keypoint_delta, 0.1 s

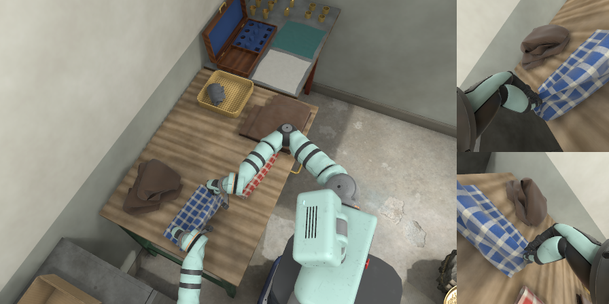R -122 1249 531, -2 100 1, -86 -2 52, 0, tips 13 32 105, 18 42 105, 4 38 105. L -242 1249 346, -2 100 1, 83 2 -55, 0, tips 10 -36 103, 17 -34 102, 4 -42 106. Base. Camera 2148, -4 86 50, 100 5 0

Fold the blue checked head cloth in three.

R482511512514498491514501491t505534481i497480488m501489493 L483511514513498491513501491t506473485i497516490m500512493 B500500500
